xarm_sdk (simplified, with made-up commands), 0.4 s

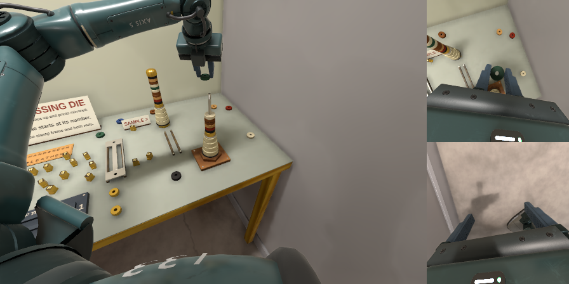R -32 -372 320, -19 -5 -98, -81 58 13, 110. L 602 252 1077, 50 11 -86, 22 -98 0, 30. Base. Head 21 42. Camera 107 30 1276, 69 27 -67, 36 -93 0
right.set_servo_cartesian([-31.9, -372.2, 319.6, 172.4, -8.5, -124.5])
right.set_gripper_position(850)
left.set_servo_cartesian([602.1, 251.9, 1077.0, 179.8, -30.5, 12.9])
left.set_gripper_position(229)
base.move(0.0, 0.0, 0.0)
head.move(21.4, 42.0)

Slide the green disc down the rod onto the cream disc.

right.set_servo_cartesian([-31.8, -372.3, 319.3, 172.4, -8.5, -124.5])
left.set_servo_cartesian([529.8, 211.2, 1112.1, 179.8, -30.1, 12.9])
left.set_gripper_position(155)
base.move(-0.2, -0.1, 0.0)
head.move(21.3, 41.9)
